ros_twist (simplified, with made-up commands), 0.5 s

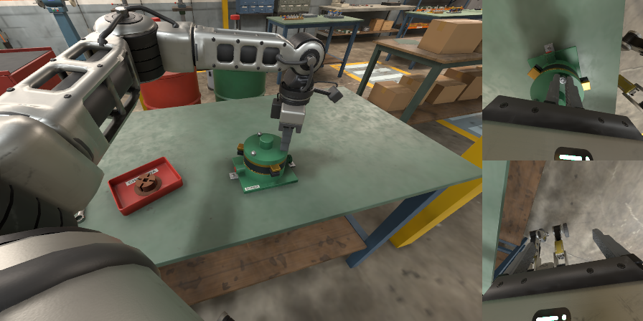R 341 -214 1067, 0 0 -100, 0 -100 0, 110. L 497 174 963, 0 1 -100, -93 -37 0, 12. Base. Head 34 43. Camera 108 47 1270, 61 41 -68, 56 -83 0

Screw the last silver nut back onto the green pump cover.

right_twist: {linear: {x: 0.000, y: 0.000, z: 0.000}, angular: {x: 0.00, y: 0.00, z: 0.00}}
right_gripper: {position: 0.110}
left_twist: {linear: {x: 0.000, y: 0.000, z: 0.001}, angular: {x: 0.00, y: 0.01, z: -2.13}}
left_gripper: {position: 0.000}
cmd_vel: {linear: {x: 0.000, y: 0.000}, angular: {z: 0.000}}
head: {pan: 0.00, tilt: 0.00}
